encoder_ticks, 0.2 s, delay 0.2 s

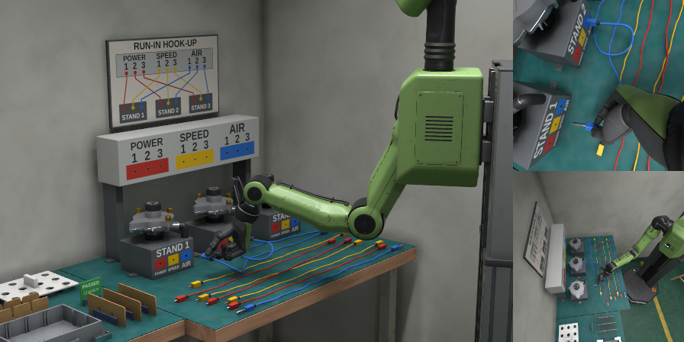R joints 20 3 89 -82 137, 617 -187 65, 75 37 -55, -27 -58 -77, 0, tips 15 36 124, 16 58 125, 7 45 63, -11 44 55. Torso joints 714. Base. Camera 43 1784 733, 22 -95 -21, -98 -22 -1
2271,2080,3055,1110,3605,0,15,36,124,16,58,125,7,45,63,-11,44,55,714,0,0,2048

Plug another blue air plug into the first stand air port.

2333,2099,2924,1164,3685,0,18,62,112,21,33,113,7,45,63,-11,44,55,714,0,0,2048
